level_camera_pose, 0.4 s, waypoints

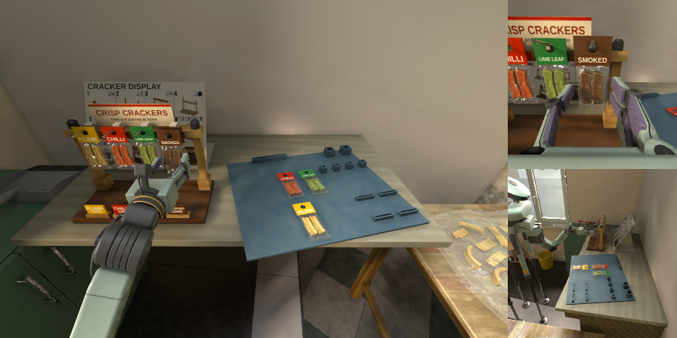R -213 317 461, 0 0 100, 100 0 0, 62. Base. Head -20 36. Camera 491, 0 59 81, 100 0 0
R447579365500500600600500500062 B500500500 E500500

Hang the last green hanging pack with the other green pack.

R454578361499521598600497501071 E499500
